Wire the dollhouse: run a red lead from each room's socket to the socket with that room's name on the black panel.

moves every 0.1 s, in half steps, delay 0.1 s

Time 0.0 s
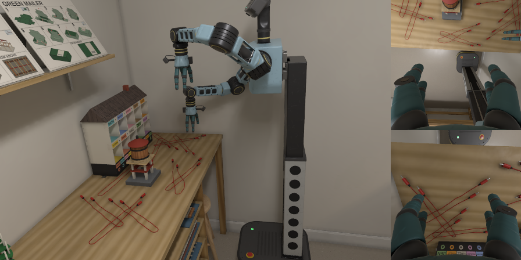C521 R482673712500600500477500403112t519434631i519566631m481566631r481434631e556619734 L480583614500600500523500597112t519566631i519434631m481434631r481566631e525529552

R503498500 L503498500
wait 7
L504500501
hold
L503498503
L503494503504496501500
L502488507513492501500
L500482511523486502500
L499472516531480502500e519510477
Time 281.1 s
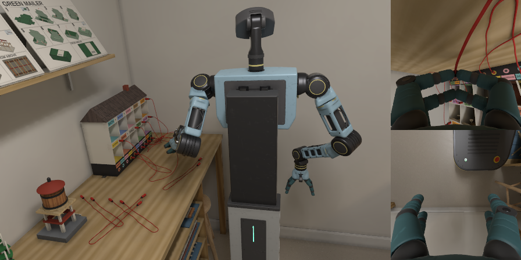C521 R620739610500600500404500527112t519434631i519566631m481566631r481434631e646644550 L452685660462570561415500447002t519508609i519490609m481494607r481505607e481635552

L461400576500474500500t500493495i500511492m500508494r500492494
L461400576501474501500
L458402576501474501500
L458402576501476501500
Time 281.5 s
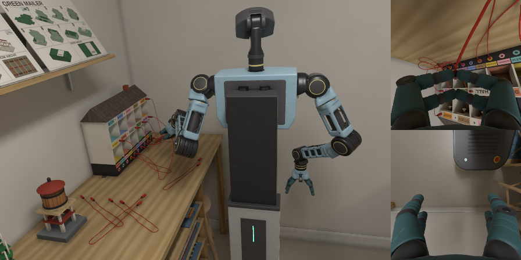C521 R620739610500600500404500527112t519434631i519566631m481566631r481434631e646644550 L445669673453570554424500435002t519508609i519490609m481494607r481505607e477643568

L458402576500476500500
L458402576500476500500
L457402578500476500500
L456404579501476501500
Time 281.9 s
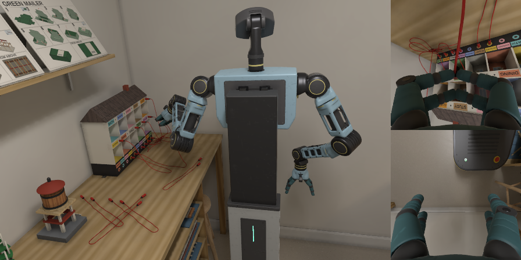C521 R620739610500600500404500527112t519434631i519566631m481566631r481434631e646644550 L438653686446570547434500425002t519508609i519490609m481494607r481505607e472645590

L457406580501476501500
L454406581501474501500t500492494i500513490m500510492r500490492
L454408581500474500500t500490492i500515487m500512490r500488490
L450410582500472500500t500489491i500517485m500513488r500486488
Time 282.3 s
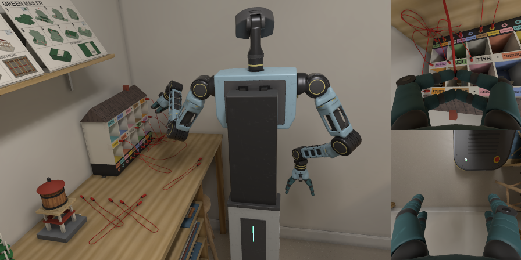C521 R620739610500600500404500527112t519434631i519566631m481566631r481434631e646644550 L430638700440570539445500416002t519508609i519490609m481495607r481505607e466639613

L447416579501470501500t500488489i500518483m500515486r500485486
L448428575501470501500t500487488i500520481m500516484r500484484
L450442565501472501500t500486487i500521479m500517483r500483483
L460460551503476500500i500521480
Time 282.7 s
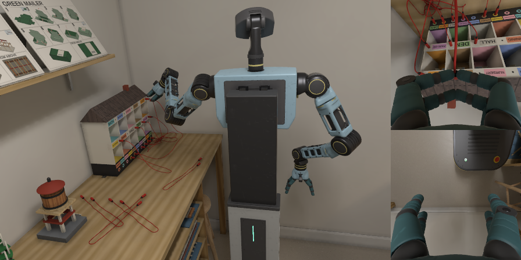C521 R620739610500600500404500527112t519434631i519566631m481566631r481434631e646644550 L421624713434570528461499408002t519508609i519490609m481495607r481505607e464625633

L471474533503482500500
L486488517
L496494507
Lt500488490i500518484m500514487r500486487
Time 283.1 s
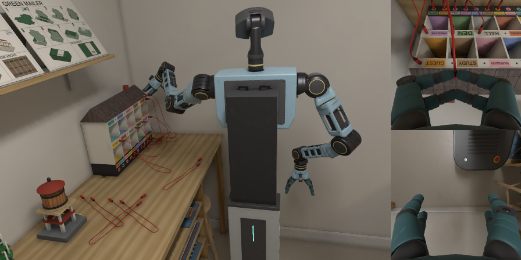C521 R620739610500600500404500527112t519434631i519566631m481566631r481434631e646644550 L415619720431570519473500404002t519508609i519490609m481495607r481504607e466615642

Lt500491492i500515488m500510491r500489491
Lt500493495i500511492m500507495r500493495
Lr500492494
hold
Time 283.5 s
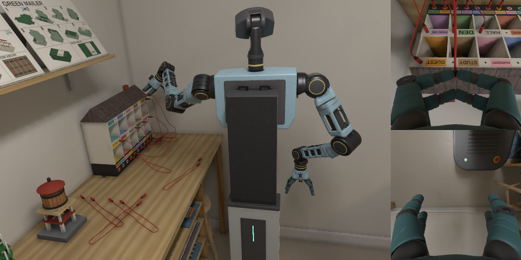C521 R620739610500600500404500527112t519434631i519566631m481566631r481434631e646644550 L415618721431570520472500404002t519508609i519490609m481495607r481505607e466615643

L501498496
L503498494
L504496493
hold
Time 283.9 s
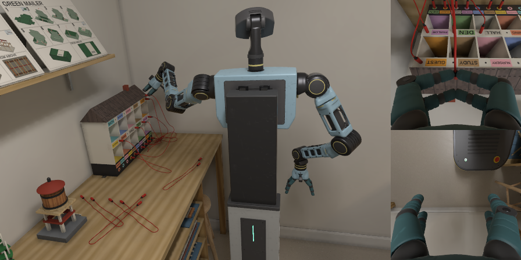C521 R620739610500600500404500527112t519434631i519566631m481566631r481434631e646644550 L415619721431570520472500404002t519508609i519490609m481494608r481505608e466615642

hold
hold
hold
hold
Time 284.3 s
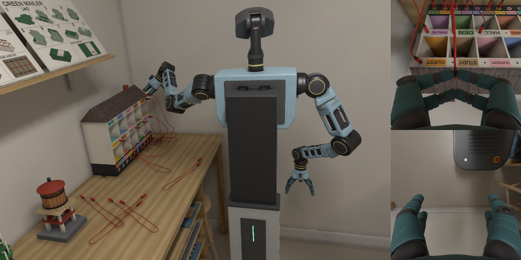C521 R620739610500600500404500527112t519434631i519566631m481566631r481434631e646644550 L415618720431570520472500404002t519508609i519490609m481494608r481505608e466615642

hold
hold
hold
hold
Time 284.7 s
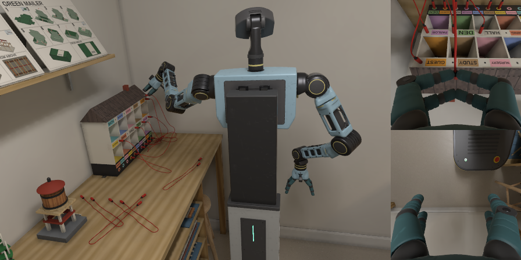C521 R620739610500600500404500527112t519434631i519566631m481566631r481434631e646644550 L415618720431570520472500404002t519508609i519490609m481494608r481505608e466615642

hold
hold
hold
hold
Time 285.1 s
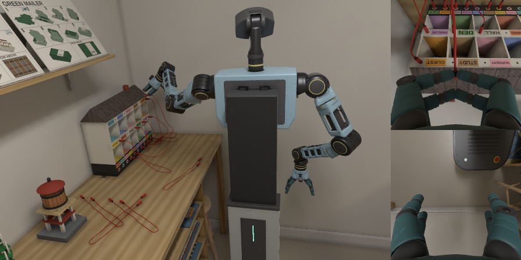C521 R620739610500600500404500527112t519434631i519566631m481566631r481434631e646644550 L415618720431570520472500404002t519508609i519490609m481494608r481505608e466615642

hold
hold
hold
hold
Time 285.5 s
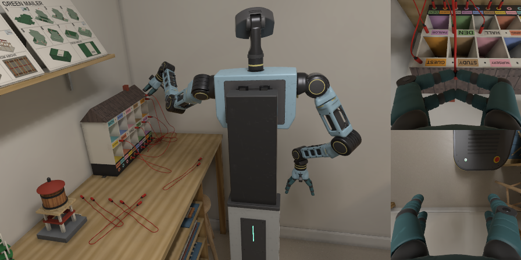C521 R620739610500600500404500527112t519434631i519566631m481566631r481434631e646644550 L415618720431570520472500404002t519508609i519490609m481494608r481505608e466615642

hold
hold
hold
hold
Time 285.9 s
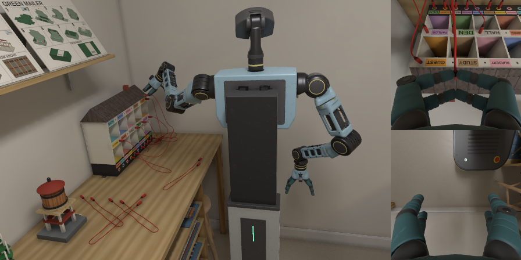C521 R620739610500600500404500527112t519434631i519566631m481566631r481434631e646644550 L415618720431570520472500404002t519508609i519490609m481494608r481505608e466615642

hold
hold
L493520502
L486544506
L476560513500502500500
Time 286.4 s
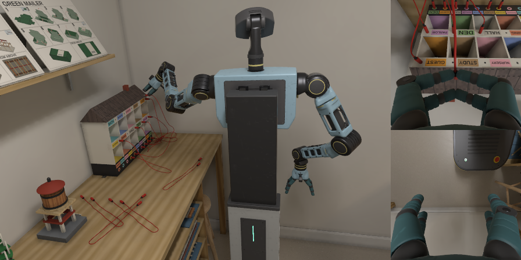C521 R620739610500600500404500527112t519434631i519566631m481566631r481434631e646644550 L415619720431570520472500404002t519508609i519490609m481494608r481505608e466615642

L471562516t500492494i500512491m500509493r500491493
L468550516500504500500t500491493i500514489m500511491r500489491
L471536514t500489492i500516487m500513489r500487489
L475522509t500488490i500518484m500514486r500486486
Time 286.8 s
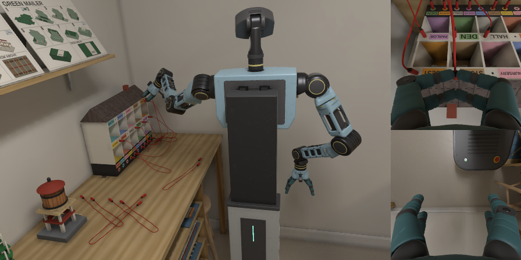C521 R620739610500600500404500527112t519434631i519566631m481566631r481434631e646644550 L410629723431570520471500404002t519508609i519490609m481494608r481505608e466616642

L482512505t500487489i500519482m500516485r500484485
L487504502
L490500502t500490492i500516487m500512490r500488490
L490498502t500492494i500512491m500508494r500492493
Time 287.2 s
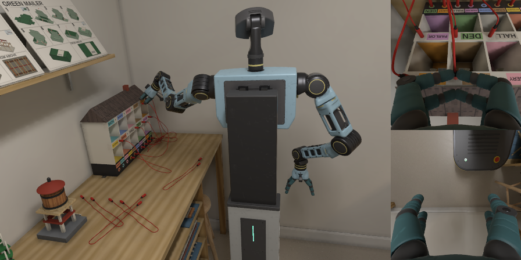C521 R620739610500600500404500527112t519434631i519566631m481566631r481434631e646644550 L407633725432570521471500404002t519508609i519490609m481495607r481504607e466614643

L489498500t500493495r500492494
L486496500m500508494
L486496500
L486496500
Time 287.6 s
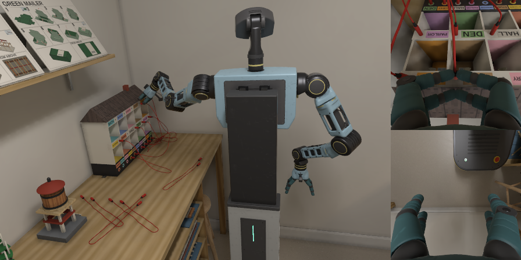C521 R620739610500600500404500527112t519434631i519566631m481566631r481434631e646644550 L404633726432570521471500404002t519508609i519490609m481495608r481505608e466613643

L486498500t500492494m500509493r500491493
Lt500491493i500514489m500511491r500489491
Lt500489491i500516486m500513489r500487488
Lt500488490i500518484m500514487r500485486
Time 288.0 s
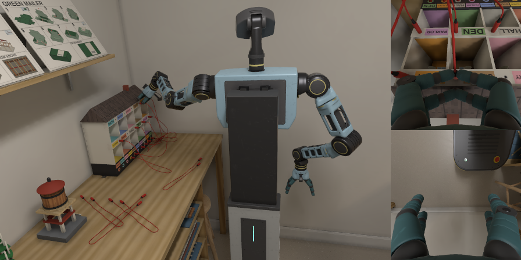C521 R620739610500600500404500527112t519434631i519566631m481566631r481434631e646644550 L403632726432570521471500404002t519508609i519490609m481495608r481505608e466611644

Lt500487489i500520482m500516485r500484484
Lt500486487i500521479m500517482r500483482
hold
L494500497502500504500t500484485i500523475m500519479r500481479
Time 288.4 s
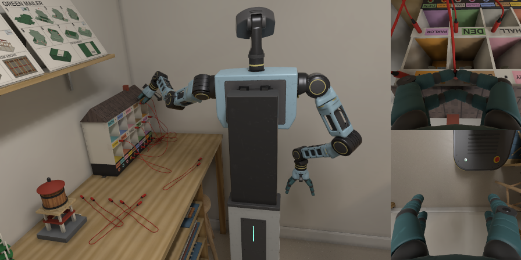C521 R620739610500600500404500527112t519434631i519566631m481566631r481434631e646644550 L403632726432570521470500404002t519508609i519490609m481495607r481505607e466611644

L494498497506500514500r500480478
L494496497508500524500t500484484i500523474m500519479
L491496497509500531500
L489496498508500527500
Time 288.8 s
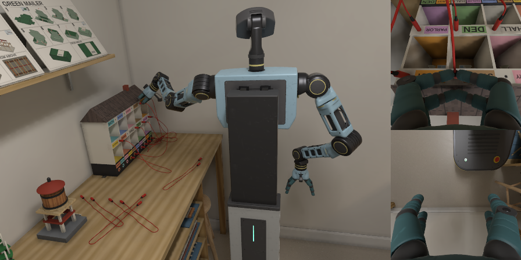C521 R620739610500600500404500527112t519434631i519566631m481566631r481434631e646644550 L403632726428566522470500404001t519508609i519490609m481495607r481504607e465613643

L484500499506500517500
L480502498
L476504499502500504500
L473504499
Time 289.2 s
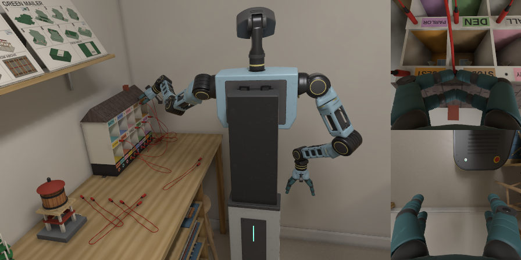C521 R620739610500600500404500527112t519434631i519566631m481566631r481434631e646644550 L403631726421556525470500405002t519508608i519490609m481495607r481504607e465617640

L473504499
L477502498
L477500498
hold
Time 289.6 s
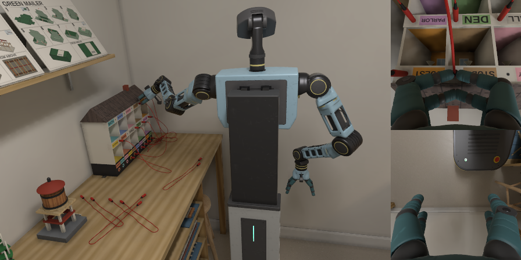C521 R620739610500600500404500527112t519434631i519566631m481566631r481434631e646644550 L402632726421556525470500405002t519508608i519490609m481495607r481504607e464616640

hold
hold
hold
hold
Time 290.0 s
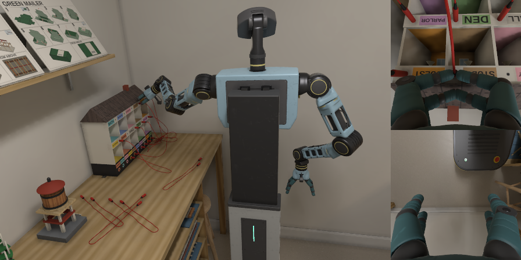C521 R620739610500600500404500527112t519434631i519566631m481566631r481434631e646644550 L402632726421556525470500405002t519508608i519490609m481495607r481504607e464616640

L491498497
L503496497t500485486i500524475
L506496497t500490491i500519483m500513487r500487486
Lt500500497i500506494m500500497r500500496
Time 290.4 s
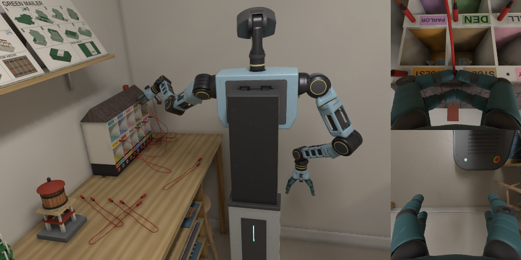C521 R620739610500600500404500527112t519434631i519566631m481566631r481434631e646644550 L402632726421556525470500405002t519508608i519490609m481495607r481504607e464616640

Lt500508501i500495500m500489502r500511502
Lt500510501i500493500m500488502r500512502
Lt500510502i500491501
Lt500504501i500494501
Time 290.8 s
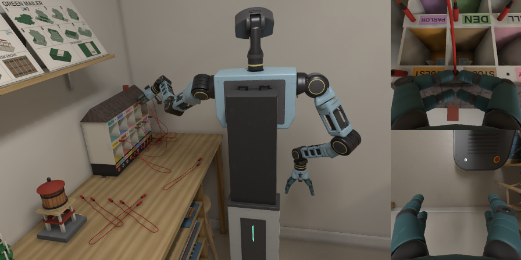C521 R620739610500600500404500527112t519434631i519566631m481566631r481434631e646644550 L402631726420556524470500404009t519513608i519488608m481489608r481511608e464617640

Li500498501
L503496497
L513492495500498497500i500501500
L525484491498498493500
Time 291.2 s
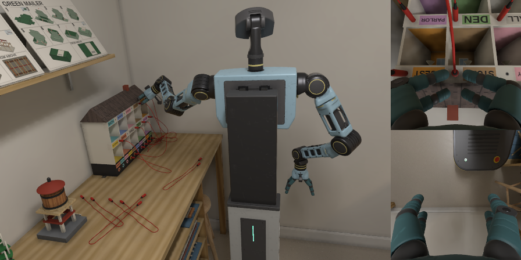C521 R620739610500600500404500527112t519434631i519566631m481566631r481434631e646644550 L402631726420555524470500404019t519517609i519482609m481483609r481517609e464617640

L541476486498498490500
L550470482497498489500
L557466480497496489500
L557468480497496489500
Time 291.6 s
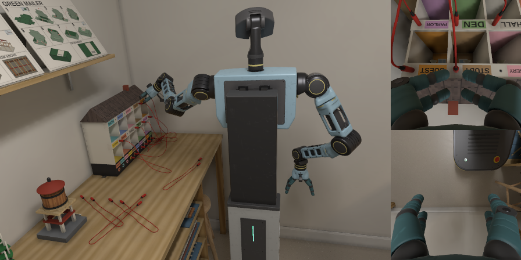C521 R620739610500600500404500527112t519434631i519566631m481566631r481434631e646644550 L407628725423559523471500404018t519517609i519483609m481483609r481517609e465618640

L542476485497496492500
L524486489
hold
hold
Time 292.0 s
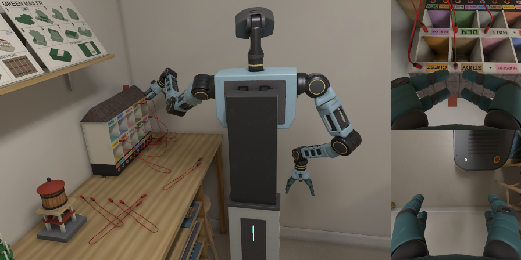C521 R620739610500600500404500527112t519434631i519566631m481566631r481434631e646644550 L415625723425563521473500404018t519517609i519483609m481483609r481517609e467618641

hold
hold
R501510499e500510500 L503508497e506510503
R501526499e499526501 L503524497e504526501
R501546499e497542503 L503544497e504544501
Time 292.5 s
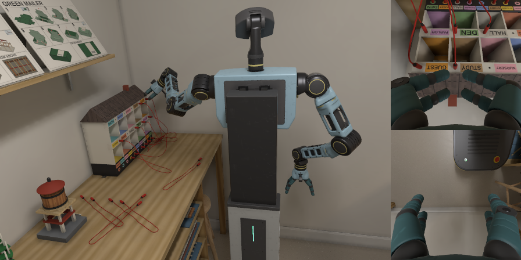C521 R620739610500600500404500527112t519434631i519566631m481566631r481434631e646644550 L415625722426564520473500404018t519517609i519483609m481483609r481517609e467618641

R501560499e496552504 L501558499e501554499
R500562497e496556504 L501562499e501556499
R500558497e499554501 L500556497e500554500
R501552499e501554501 L501552496e500554500
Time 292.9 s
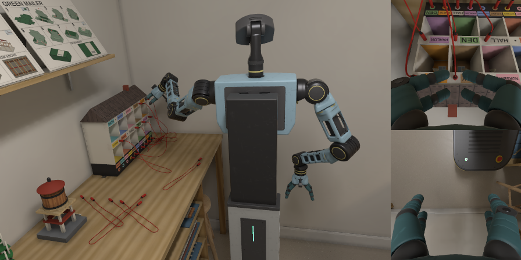C521 R620748610500600500404500527112t519434631i519566631m481566631r481434631e645652551 L415634723426564520473500404018t519517609i519483609m481483609r481517609e467626641

R501544499e504552498 L501542496e500552503
R501530499e506542497 L503528497e502540504
hold
hold
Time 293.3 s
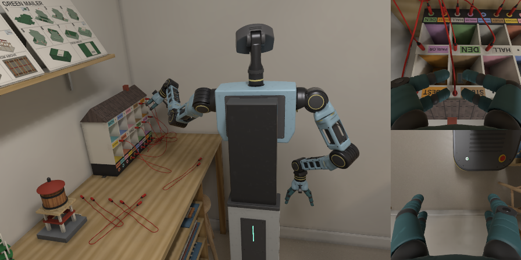C521 R620756610500600500404500527112t519434631i519566631m481566631r481434631e646661550 L415642722426564520473500404018t519517609i519483609m481483609r481517609e467635641

hold
hold
hold
L507502493500510500500
L515504487500520497500
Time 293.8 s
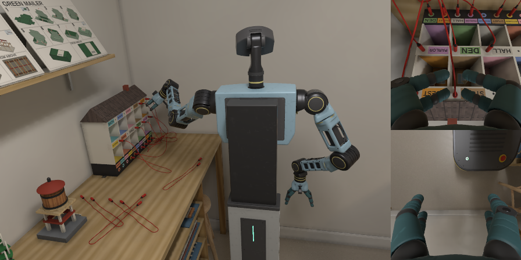C521 R620756610500600500404500527112t519434631i519566631m481566631r481434631e646662550 L415642722426564520473500404018t519517609i519483609m481483609r481517609e467636641

L529510478500532497500
L540514469500540497500
L551520460499546499500
L558526456499550499500
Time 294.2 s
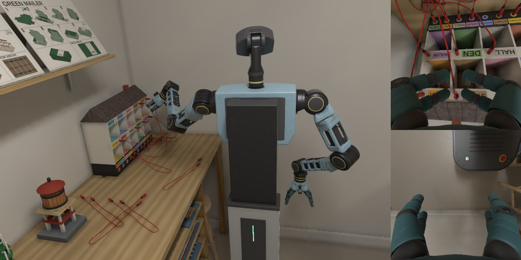C521 R620756610500600500404500527112t519434631i519566631m481566631r481434631e646662550 L419644720430564531459500409018t519517609i519483609m481483609r481517609e465641635

L564530450499550499500
L568534446499550499500
L575538441499550499500
L577540438499550499500
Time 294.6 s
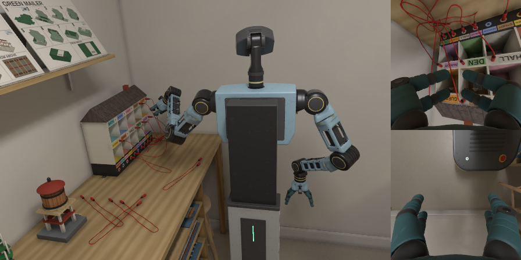C521 R620756610500600500404500527112t519434631i519566631m481566631r481434631e646662550 L429648714442565549435500424018t519517609i519483609m481483609r481517609e463651620

L580544435499550499500
L583546433497550497500
L584550431497550497500
L586554430497550497500
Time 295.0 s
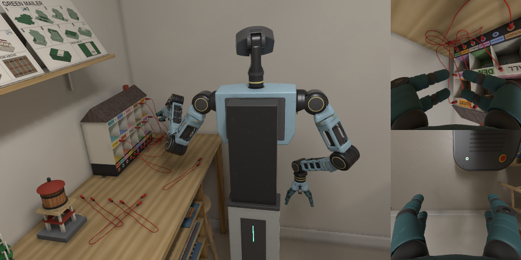C521 R620756610500600500404500527112t519434631i519566631m481566631r481434631e646662550 L442655704459566563416500445018t519517609i519483609m481483609r481517609e464658603

L587558428499550499500
L587558428499550499500e522502386
L586560430499552499500e519492389
L584562431497552500500e515480396
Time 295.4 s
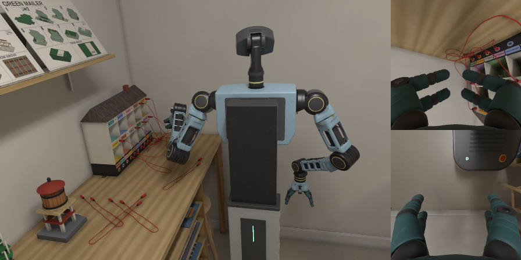C521 R620756610500600500404500527112t519434631i519566631m481566631r481434631e646662550 L457665693478567571404500471018t519517609i519483609m481483609r481517609e467660584

L583564433496552499500
L582566434496550499500
L577568435497550497500
L575570438499550499500
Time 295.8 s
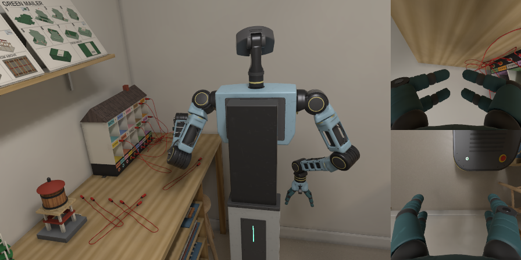C521 R620756610500600500404500527112t519434631i519566631m481566631r481434631e646662550 L471675682500568573400499500018t519517609i519483609m481483609r481517609e469656567

L568570443499552499500
L564568447497550500500e464450469
L551564455497546500500e461456486
L541556462497540500500e462464497
